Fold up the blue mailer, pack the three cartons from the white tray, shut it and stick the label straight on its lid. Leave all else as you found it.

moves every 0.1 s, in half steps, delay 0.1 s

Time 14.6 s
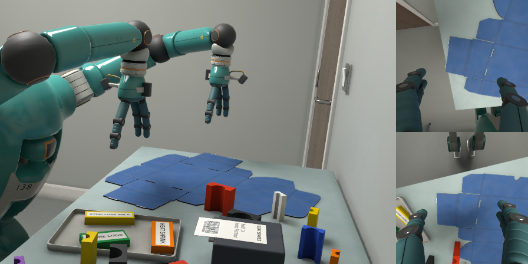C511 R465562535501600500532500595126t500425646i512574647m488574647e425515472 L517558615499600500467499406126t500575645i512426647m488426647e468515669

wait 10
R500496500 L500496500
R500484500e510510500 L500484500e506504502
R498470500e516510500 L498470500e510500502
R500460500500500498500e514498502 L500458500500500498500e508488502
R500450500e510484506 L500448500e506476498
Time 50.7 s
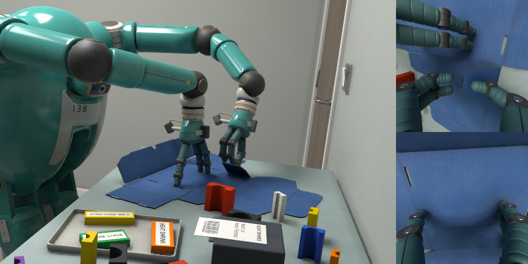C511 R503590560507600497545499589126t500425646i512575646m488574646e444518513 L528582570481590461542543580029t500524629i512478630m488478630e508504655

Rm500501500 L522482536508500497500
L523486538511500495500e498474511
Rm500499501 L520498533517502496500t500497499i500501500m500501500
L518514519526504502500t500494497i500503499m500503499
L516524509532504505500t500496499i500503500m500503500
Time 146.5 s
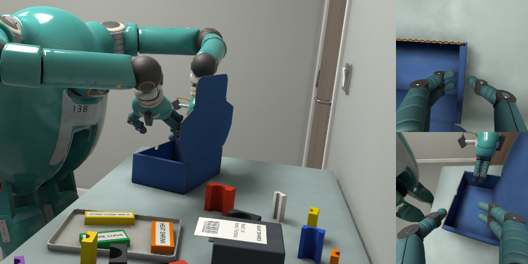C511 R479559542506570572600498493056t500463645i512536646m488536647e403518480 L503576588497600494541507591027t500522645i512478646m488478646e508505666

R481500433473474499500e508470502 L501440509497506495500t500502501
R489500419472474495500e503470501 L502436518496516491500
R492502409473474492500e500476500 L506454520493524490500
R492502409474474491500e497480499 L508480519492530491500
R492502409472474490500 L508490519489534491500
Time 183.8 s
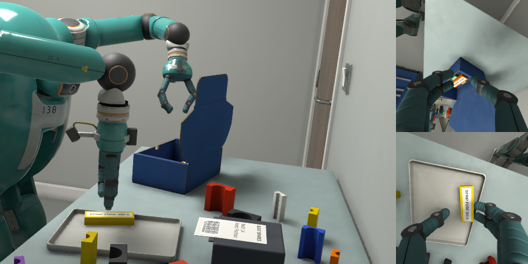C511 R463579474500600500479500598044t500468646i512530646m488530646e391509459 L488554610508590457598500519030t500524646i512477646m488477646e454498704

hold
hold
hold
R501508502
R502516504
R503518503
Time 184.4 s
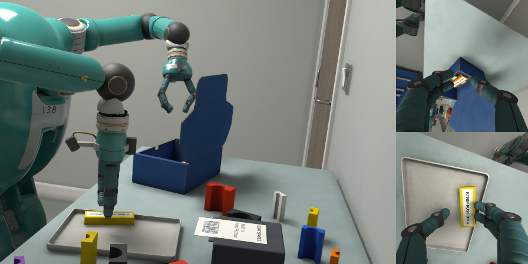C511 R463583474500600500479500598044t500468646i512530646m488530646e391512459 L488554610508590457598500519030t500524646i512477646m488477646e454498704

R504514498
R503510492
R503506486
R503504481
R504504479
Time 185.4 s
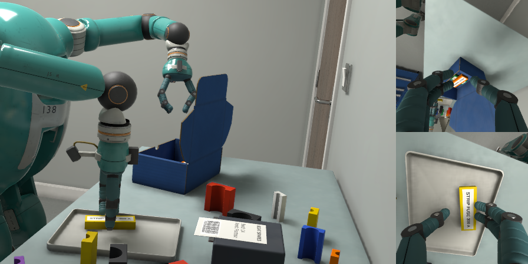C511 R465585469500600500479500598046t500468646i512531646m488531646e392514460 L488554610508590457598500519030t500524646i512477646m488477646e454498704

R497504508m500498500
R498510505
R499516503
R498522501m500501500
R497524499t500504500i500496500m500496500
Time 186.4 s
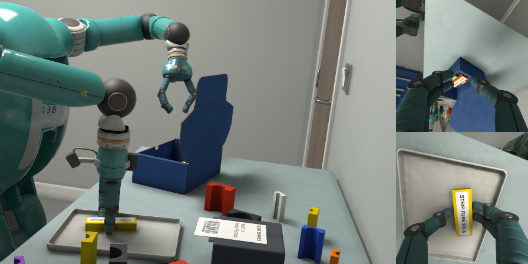C511 R465589470500600500480500598036t500474645i512527647m488527647e392515460 L488554610508590457598500519030t500524646i512477646m488477646e454498704

R500504500t500505500
Rt500505500
Rt500505500
Rt500505500
Rt500501500i500498500m500498500
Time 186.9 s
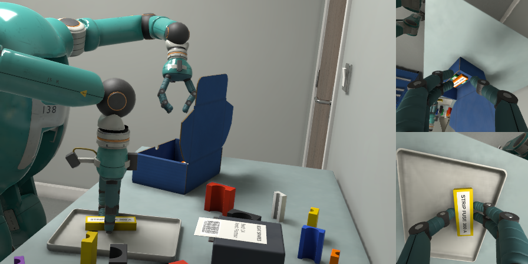C511 R465589470500600499480501598030t500480646i512528647m488528647e392515460 L488554610508590457598500519030t500524646i512477646m488477646e454498704

Rt500504498i500495499m500495499
Rt500507497i500492498m500492498
Rt500508497
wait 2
R499490498
R499476498
R502454499
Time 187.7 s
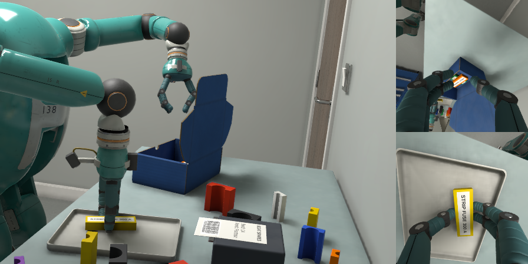C511 R465588470500600500479500598028t500481645i512526646m488526646e392515460 L488554610508590457598500519030t500524646i512477646m488477646e454498704

R501442502
R501434508500502500500e498468501
R505432517500504500500e503468503
R514440544501510502500e519478509
R522454573501516502500
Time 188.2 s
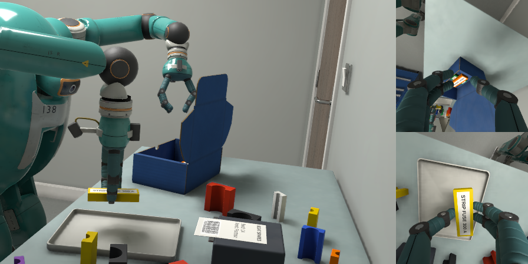C511 R465573471501600500481501598028t500481645i512526646m488526646e391508460 L488554610508590457598500519030t500524646i512477646m488477646e454498704

R531468593500522500500
R532484601500524500500
R534492605501524502500
R534498605501526502500
R535502607500526500500e568504543
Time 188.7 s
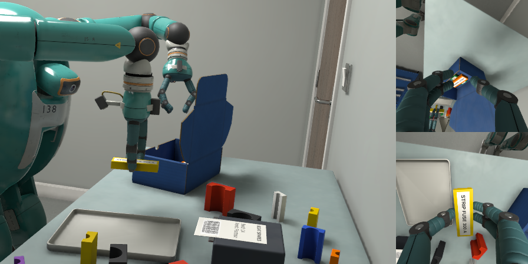C511 R474565498500600500503500600028t500481645i512526646m488526646e408508468 L488554610508590457598500519030t500524646i512477646m488477646e454498704

R535502607500524500500e568500547
R535498607500524500500e567504554
R535498607500526500500e565506561
R536498604502526499500e563504567
R534504605502524499500e560506570
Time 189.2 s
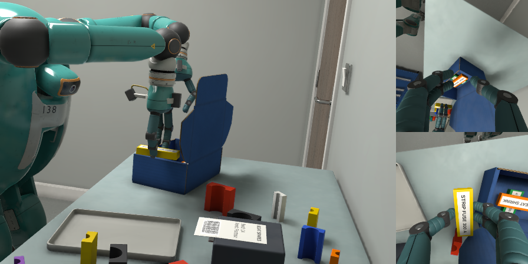C511 R483565525500600500524500597028t500481645i512526646m488526646e423509480 L488554610509590457598500519030t500524646i512477646m488477646e454498704

R534504605500522500500e557504578
R534506605500520500500e553504584
R533516599 L500500500
R529530590502504499500
R520544563
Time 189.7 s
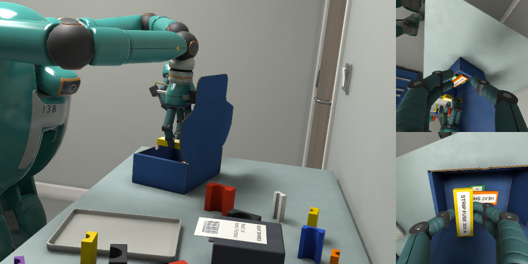C511 R493568555499600500541500591028t500481645i512526646m488526646e440512505 L488554610508590457598500519030t500524646i512477646m488477646e454498704

R511554532499502498500
R505552511
R502540504
R500528500
R500520500t500506498i500495499m500495499
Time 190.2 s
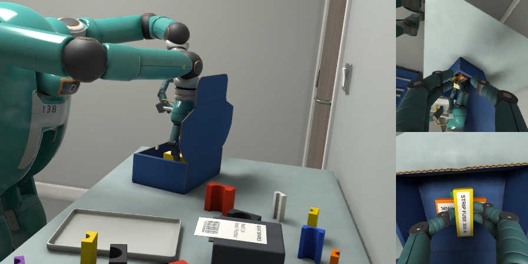C511 R495579562500600500542500591028t500481645i512526646m488526646e441517510 L488554610508590457598500519030t500524646i512477646m488477646e454498704

R500510500t500502500i500498500m500498500
R499502498t500499500i500501500m500501500
Rt500498500i500502500m500502500
Rt500497500i500504500m500504500
R500500500t500496500i500504500m500505500
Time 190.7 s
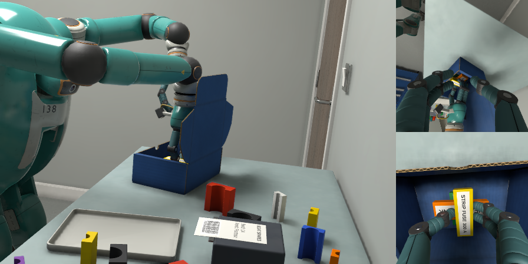C511 R495582562500600500542500591031t500479645i512528646m488528646e441519510 L488554610508590457598500519030t500524646i512477646m488477646e454498704

Rt500488500i500506500m500507500
Rt500488500i500504500
Rt500492500i500501500
Rt500498500i500499500m500501500 L504496498501502497500
Rm500498500 L522478486503510492500
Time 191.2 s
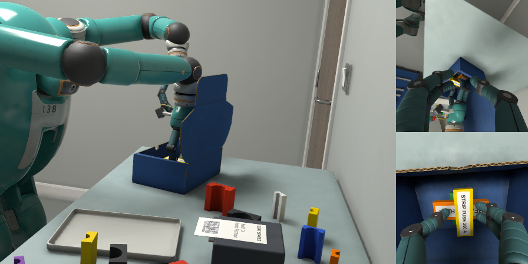C511 R495582562500600500542500591049t500467645i512533646m488534646e441519510 L488554610508590457598500519030t500524646i512477646m488477646e455498704

Rm500497500 L544458470505520485500
L556448463507524482500
R500494500 L556448463508524479500
R500478500 L554448464508524479500
R500460500 L555448466507524480500
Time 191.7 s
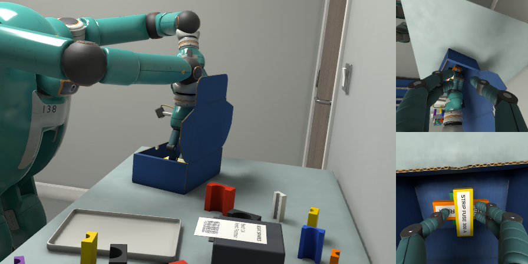C511 R495581562500600500542500591047t500468645i512532646m488532646e441518510 L500543602514591460599484499030t500524646i512477646m488477646e463496692

R500446500e501464497 L557446465507524480500
R496440495502500499500t500502500i500497500m500497500 L557448465507524480500
R479446470507498495500t500506499i500495499m500495499 L554448464508524479500e520478446
R457460444514498487500t500503500i500497500m500497500 L554448464508524479500e518476445
R444480430517500484500t500505499i500496499m500496499 L554448464507524480500e516480445
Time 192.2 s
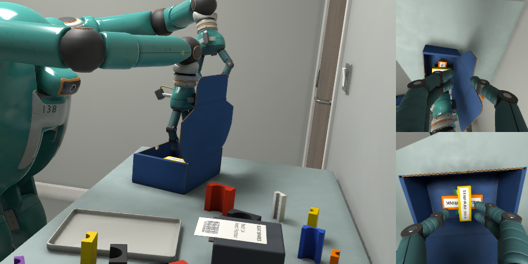C511 R493568560502600502541498591043t500470645i512530646m488530646e440511505 L514530594520590462593470478030t500524646i512477646m488477646e468493681

R442498429519500483500t500512497i500491498m500491498 L549454462507522480500t500499500
R442512429520500485500t500501500i500499500m500499500 L522474460507512482500t500496499i500502500m500503500
R446520434518500486500t500507499i500495500m500495500 L494496455508500483500t500498500m500502500
R466532460t500496502i500501502m500501502 L477510451506494484500t500495498i500504499m500504499
R487542486504500498500t500503500i500497500m500498500 L474512450506492484500t500499500i500502500m500502500
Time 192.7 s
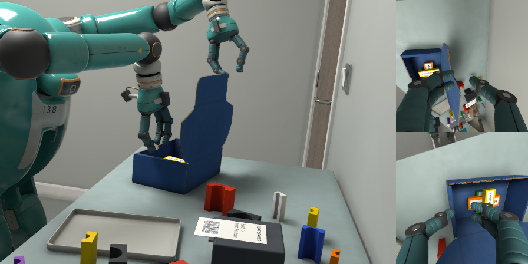C511 R478568540518596519539475588028t500478644i512523646m488523645e416516473 L522522582532588465582456463026t500522645i512478646m488479646e472488666

R500546500t500498502i500500501m500499501 L479514455507492486500t500496499i500503499m500503499
R501540502t500505499i500496499m500496499 L481510460506494489500t500499501i500502501m500502501
R501524502t500501501i500498501m500498501 L486506471504496494500t500497500i500502500m500502500
R500512500t500505498i500496499m500497499 L491502484t500489496i500509497m500509497e498490486
R500506500t500513495i500490497m500490497 L497502493t500497500i500504500m500504500
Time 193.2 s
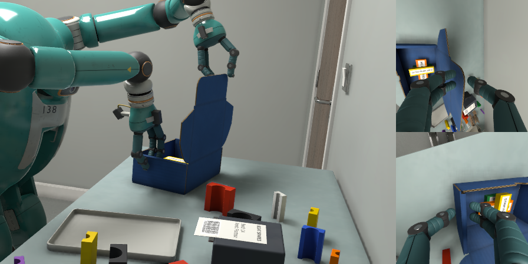C511 R477577540518596520539474588024t500480645i512521646m488521646e415520473 L517524572542586472579450465020t500518645i512481646m488482646e472487659

R500504500t500503500i500496500m500496500 L497502493t500498501i500503501m500503501
R500506500t500500502i500498501 L497504493500500500500t500501503i500501502m500501502
Rt500493503i500500502m500500502 L497500493t500498502i500503501m500503501
R500504500i500497501m500497501 L497500493t500496500i500505500m500505500
R500504500 L497502493t500495500i500505500m500505500
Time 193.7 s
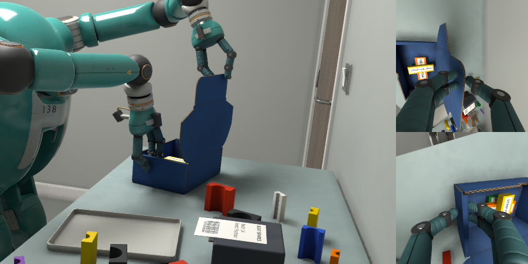C511 R477579540518596520539474588016t500484645i512516646m488517646e415521473 L516525570542586472579450465010t500514646i512487647m488487647e472486658

Rt500505499i500497499m500498499 Lt500494500i500505500m500505500
Rt500515495i500491496m500491496 L499500498t500497499i500502499m500502499
Rt500504500i500495500m500495500 Lt500486493i500510495m500510495
Ri500502501m500500501 Lt500476485i500518490m500518490
Rt500506498i500494498m500495498 Lt500472482i500522488m500522488
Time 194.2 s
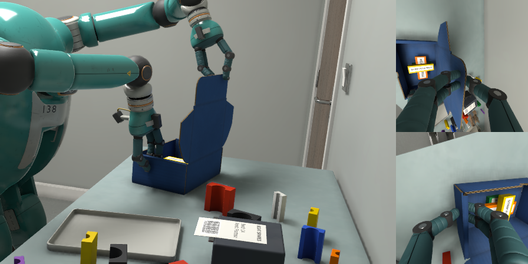C511 R477579540518596520539474588007t500488644i512511646m488511645e415521473 L516525569542586472579450465002t500510646i512490647m488491647e472486657

Rt500519491i500485493m500486493 Lt500474483
Rt500526485i500478489m500480489 Lm500522488
Rt500524486m500481490
Rt500524486i500478489m500479490
hold
hold
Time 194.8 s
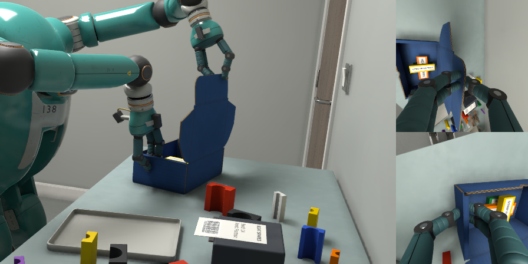C511 R477579540518596520539475588004t500490643i512510646m488510645e415521473 L516525569541587472579451465000t500508644i512492645m488492646e472486657

L482506510494500485500
L464514517488500472500
L457518521486500467500
L462524518486500467500
L471528513486500467500
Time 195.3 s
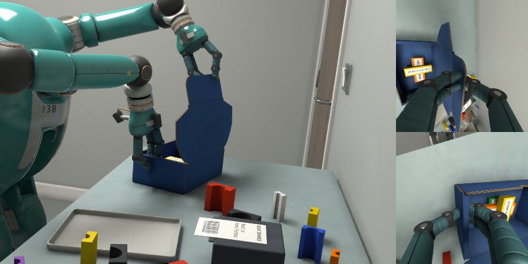C511 R477579540518596520539475588004t500490643i512510646m488510645e415521473 L508527572559572464566431470000t500508644i512492645m488492645e471487668

L478534509487500469500
L480538509487500469500
L483542507488500471500t500474484i500519491m500520490
L487546505485500469500
L491546504485500469500
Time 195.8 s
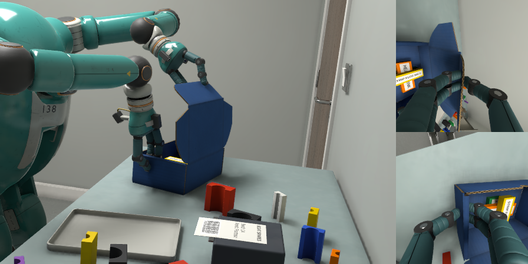C511 R477579540518596520539475588004t500490643i512510646m488510645e415521473 L504532574576549457545413480000t500507643i512493645m488493645e471494673

L492548501487500469500
L497548499487500469500t500477486i500520489m500522488e509566490
L505550496487500469500e508568488
L512550493487500469500
L521550489485500469500
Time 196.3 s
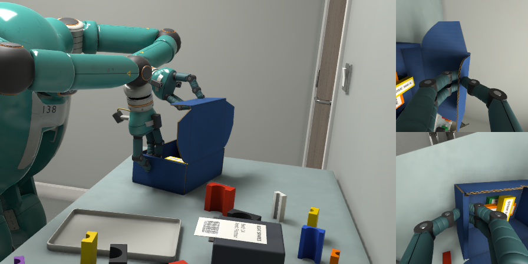C511 R477579540518596520539475588004t500490643i512510646m488510645e415521473 L504543574586516452514401493000t500505642i512492646m488492646e474514672

L525546487486500471500t500479488i500521488m500524487
L516534491492500482500
L505518496500500496500t500484492i500517491m500519490
L494502502507500512500t500495498i500506497m500507497
L487488505510500524500t500501500i500499500m500499500
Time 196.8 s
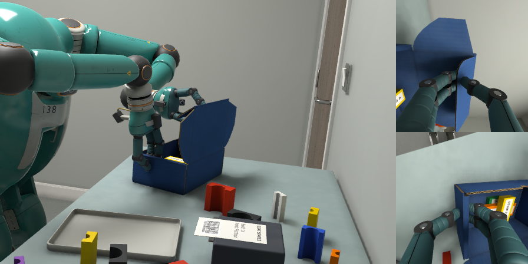C511 R477579540518596520539475588004t500490643i512510646m488510645e415521473 L507548573587500451500400500000t500505642i512492646m488491647e474523670

L483480507512500528500
Rt500522488i500479489m500481490 L485476506514500527500i500501499m500501499
Rt500520490i500481491m500482492 L491476504513500525500t500501500i500500499m500500499
Rt500514493i500486493m500487494 L498478501511500526500t500503500i500497499m500497499
R500496500t500505498i500495498m500495498 L502478499511500526500t500509502i500491500m500492500
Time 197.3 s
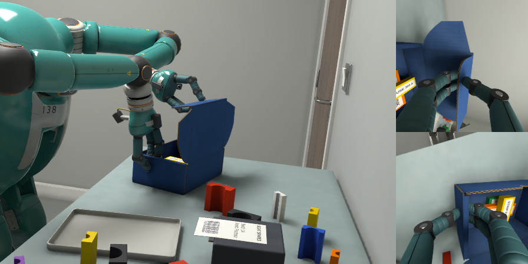C511 R477579540518596520539475588004t500489644i512510646m488510645e415521473 L503542574584525453523403490001t500508642i512490646m488489647e474512672

Rt500500499i500501500m500501500 L504478498512498523500t500510502i500494500m500494500
R500498500t500499500i500502500m500502500 L504478498512498523500t500516502i500491500m500492500
R500498500t500501500i500500499m500500499 L505480502510500524500t500514502i500495500m500496500
Rt500500499i500501500m500501500 L511482515508502525500i500495500m500495500
R500496500t500497500i500503500m500503500 L517486530508502525500t500501500
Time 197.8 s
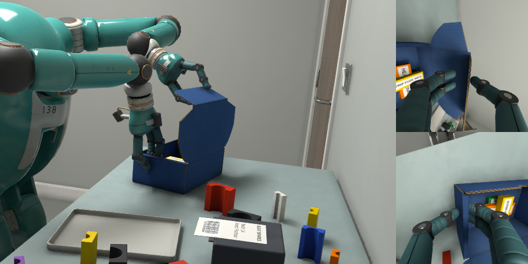C511 R477578540518596520539474588009t500487644i512513646m488512646e415521473 L505537575575550456546413480030t500527645i512480646m488480646e472497674

R500488500t500490500i500510500m500510500 L522492541508502525500t500497500
R500478500t500492501i500506500m500506500 L524492546508504525500t500497500i500498500m500498500
R500462500t500493501i500507500m500507500 L525494548508504525500
R499450498499498498500i500504501m500504501e499468498 L527494547506504525500
R497456488496486495500t500498501 L524496542504506529500
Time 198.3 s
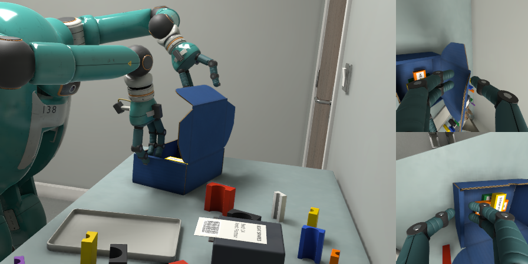C511 R477572540518596520539474588025t500478645i512520646m488520646e416518473 L510535586562567458562426473030t500524645i512477646m488477647e467492684

R495470478493474494500 L525498537501510532500
R495476472492468492500 L525500533501510532500
R496476471492468491500t500499500 L525498533499510533500
R496476471492466491500 L524498531500510535500
R496476471492466491500 L527500528500510535500
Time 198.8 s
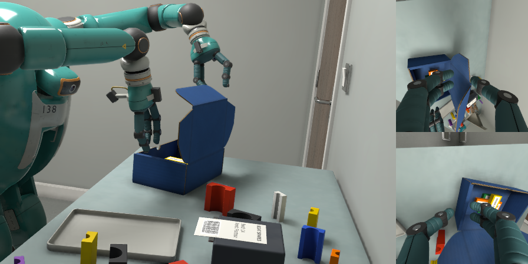C511 R476563533521596518511479597029t500476645i512523647m488522647e411511469 L517534596533583454579449466031t500524645i512477646m488477647e463490690

R495474472492466491500 L528502519501508532500e514504477
R494474470492468491500 L526504511501506532500
R496476471492468492500 L528502504503504532500
R499478472492468492500 L528504499503502533500
R506476473494466492500 L529506496503502533500
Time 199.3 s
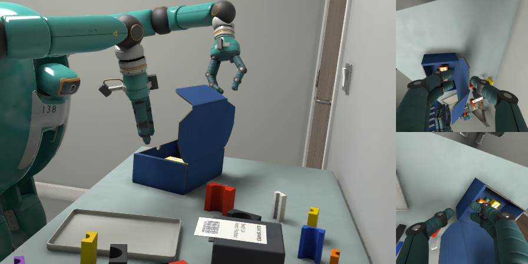C511 R475557526523596518482486597030t500476645i512523647m488522647e406508466 L523535599507588454588473461031t500524645i512477646m488477647e467492682

R512476477498466490500 L531506496505502533500
R516478482501470491500 L530504498504500531500
R520478485503472492500 L527504497503500527500
R522478486503470492500 L519502498502500521500
R525478487502468490500e503496501 L509502501
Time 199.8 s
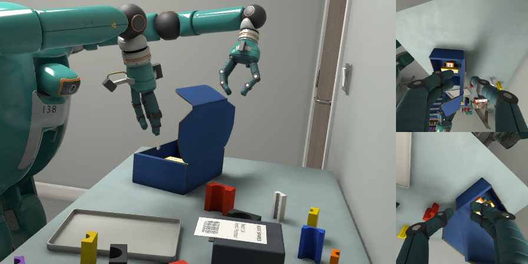C511 R480550520524594525451489587030t500476645i512523647m488522647e403507465 L529536598479587456591502459031t500524645i512477646m488477647e475496656

R527476486502468490500e505494502
R526474485504466490500
R526474485504466490500
R527476482504466490500
R528476484502466490500
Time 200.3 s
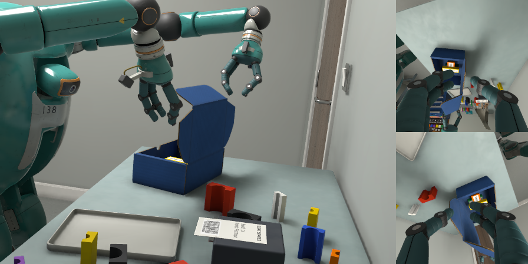C511 R486544517524591535429492569030t500476645i512523647m488522647e405507466 L530536598478587457591502459031t500524645i512477646m488477647e475497655

R528476484502466490500
R529474486502466490500
R528474484504466490500
R521482489503474492500
R510492493
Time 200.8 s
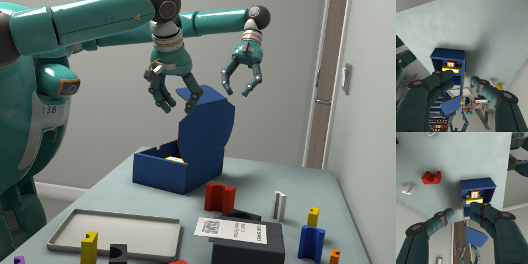C511 R493537512518587545409497542030t500476645i512523647m488522647e413508471 L530536598479588457591502459031t500524645i512477646m488477647e475497655

R502498499499496498500
hold
hold
R499536513498504496500t500502500i500498500m500498500 L492536477498504494500t500498500i500501500m500501500
R497568529496508491500t500506498i500494498m500495498e479526485 L485566459496506491500t500493498i500505499m500505499e500526526
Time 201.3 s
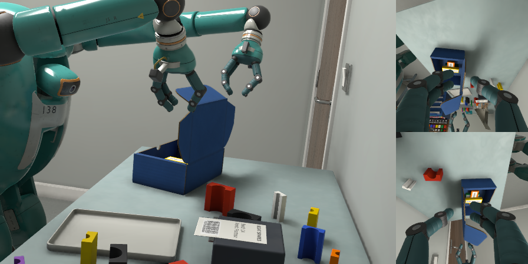C511 R494539513520587545409499541029t500476645i512522647m488522647e412509470 L529538597480588456591500459030t500524645i512477646m488477647e475498656

R499568529t500505500i500496500m500496500 L484566463t500495500i500504500m500504500e502526519
R507540521498502496500t500507498i500494498m500494498 L490540476497502497500t500496500i500504500m500505500e501516508
R507532517t500500501i500499501m500499501 L494534485t500497501i500503501m500504501
R507522512t500503501i500497501m500497501 L495524489500500500500i500504500m500504500
R502514506t500505498i500496499m500496499 L497514493t500498500i500501500m500502500
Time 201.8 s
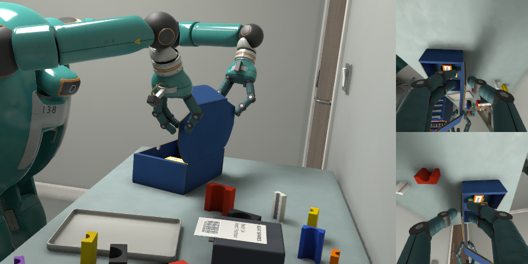C511 R495551519523588542410503544019t500482645i512517646m488517646e411514470 L526551590481587455590497457018t500517645i512482646m488483647e476503659

Rt500518493i500486495m500486495 L498504496t500489496i500508497m500508497
Rt500503499i500497499m500497499 Lt500496499i500502499m500503499
R500500500t500506498i500494498m500495498 Lt500492497i500506498m500507498
Rt500511495i500490496m500490496 Lt500487494i500510497m500511496
Rt500522488i500482492m500482492 Lt500477487i500519492m500519491
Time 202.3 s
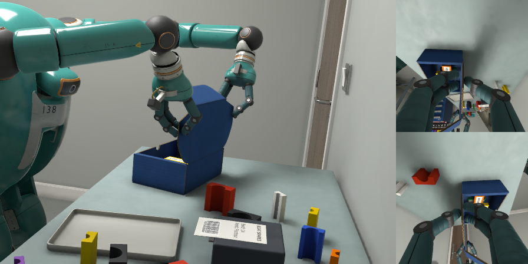C511 R495552519523587542410503544000t500492642i512508644m488509644e412514470 L526551590481587455590497457001t500508642i512489644m488491644e476503659

Rt500519489
Rt500519489i500484493 L500500500t500483491i500514495m500515494
Rt500519489i500483493m500483493 Lt500481489i500515493m500517492
Rt500520488i500483492 Lt500480488i500516493
Rm500483492 Lt500479488i500517492m500518491
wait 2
R495502504500516500500 L492500501500484500500
R489502509500532500500 L486502502497468499500
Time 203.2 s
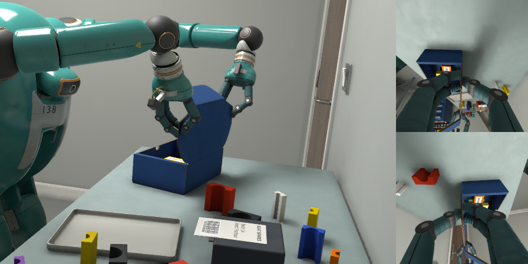C511 R495552519524587542411503545000t500493642i512507644m488507644e411514469 L526551590482588455591498458000t500506642i512492644m488492644e476503661

R484502513502538499500 L480502504497462499500
R485502515502538499500 L479502502498462501500
R487502514502538499500 L480502500498462501500e485482547
R488504514500540500500 L482500499498462501500e485478541
R487504516501540502500 L481500497498462501500e484478535
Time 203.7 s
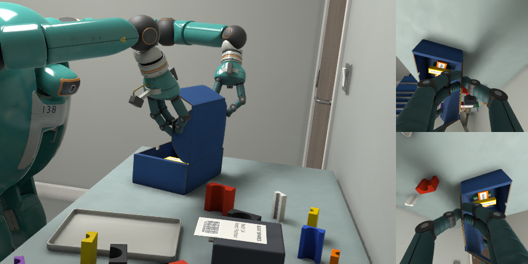C511 R491552521538587532431503572000t500493642i512506644m488507644e405512465 L522552591498587451600497491000t500506642i512492644m488492644e472499676

R490504517503538501500 L481500497498462501500e486480528
R494504518502538499500 L484500494498462501500e487478521
R494504518501540502500 L485500491498462501500
R495504519501540502500 L483500490498462501500
R497504519501540502500 L485500489498462501500
